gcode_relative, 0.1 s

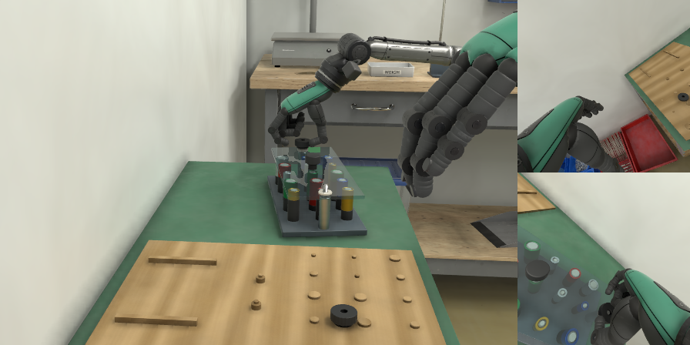R 538 -467 898, 0 -1 -100, 100 3 0, 25, tips 16 18 108, 17 72 107, 6 43 74, -10 40 66, -22 40 60. L 438 295 1095, 0 1 -100, -100 1 0, 96, tips 15 12 123, 21 -106 124, 4 -106 125, -13 -107 122, -28 -104 102. Base. Camera 603 703 1227, 1 -95 -31, -100 -1 1

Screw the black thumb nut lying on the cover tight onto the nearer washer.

T1 G91 G1 X-8.6 Y-0.4 Z0.2 A0.0 B0.0 C0.0 S21.1
T1 M100 (thumb) 0.9 0.9 -0.4
T1 M100 (index) 0.4 1.0 -0.1
